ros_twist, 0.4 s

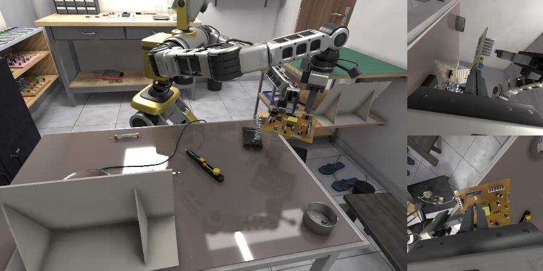R 552 -234 915, 0 0 -100, -16 -99 0, 8. L 507 -179 850, -3 -100 0, 0 0 100, 1. Base. Camera 419 -954 1242, -23 79 -57, 95 30 3

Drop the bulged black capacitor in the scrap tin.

right_twist: {linear: {x: 0.002, y: -0.011, z: 0.005}, angular: {x: 0.00, y: 0.00, z: 0.00}}
right_gripper: {position: 0.000}
left_twist: {linear: {x: 0.000, y: 0.000, z: 0.000}, angular: {x: 0.00, y: 0.00, z: 0.00}}
left_gripper: {position: 0.000}
cmd_vel: {linear: {x: 0.000, y: 0.000}, angular: {z: 0.000}}
